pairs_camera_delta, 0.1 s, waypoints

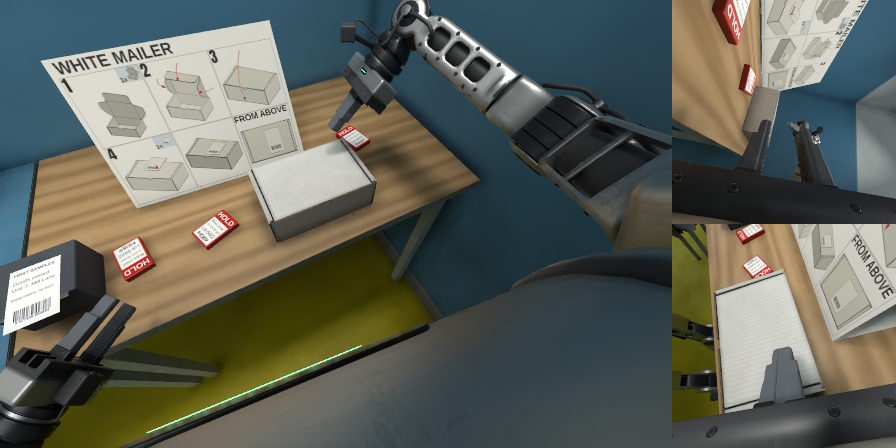R 0 -205 537, -62 61 49, -37 -78 50, 0. L -332 128 395, 33 -78 53, 2 -56 -83, 30. Base. Head -20 58. Camera 1305, 0 -53 -85

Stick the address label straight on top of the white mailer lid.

R: position x=+0 y=+0 z=+0 rotation rx=+0.3 ry=+0.2 rz=-0.3 grip=+1 | L: position x=-94 y=+42 z=-6 rotation rx=+1.2 ry=-0.7 rz=-3.9 | base forward=+0 left=+0 turn_left=+0.0 | head pan=+0.1 tilt=-0.1
